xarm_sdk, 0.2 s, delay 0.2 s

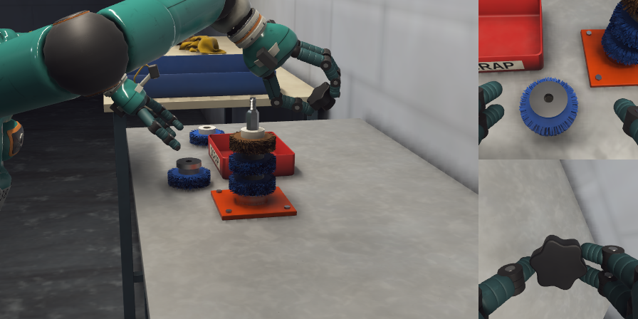R 648 -282 244, 74 -5 -68, 59 -45 67, 38, tips 0 -28 145, 12 27 146, -12 25 146. L 472 46 109, 71 -13 -69, -19 -98 0, 102, tips 0 61 145, 12 -59 147, -12 -59 146. Base. Camera 222 -1274 464, 27 92 -29, 96 -28 0
right.set_servo_cartesian([647.7, -281.5, 244.4, 135.0, -17.3, 69.4])
right.set_gripper_position(253)
right.move_thumb(0.0, -28.2, 145.1)
right.move_index(11.5, 27.3, 146.3)
right.move_middle(-11.5, 25.5, 146.3)
left.set_servo_cartesian([472.1, 45.7, 108.7, -179.6, -46.3, -11.1])
left.set_gripper_position(689)
left.move_thumb(0.0, 60.7, 145.3)
left.move_index(11.5, -58.7, 146.9)
left.move_middle(-11.5, -58.6, 146.3)
base.move(0.0, 0.0, 0.0)

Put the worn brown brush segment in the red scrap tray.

right.set_servo_cartesian([647.8, -281.5, 245.0, 135.0, -17.4, 69.4])
right.set_gripper_position(152)
right.move_thumb(0.0, -15.0, 141.1)
right.move_index(11.5, 14.9, 143.0)
right.move_middle(-11.5, 19.3, 145.1)
left.set_servo_cartesian([516.6, -24.3, 159.8, -179.9, -45.9, -24.1])
left.set_gripper_position(687)
left.move_thumb(0.0, 60.4, 145.4)
left.move_index(11.5, -59.1, 146.8)
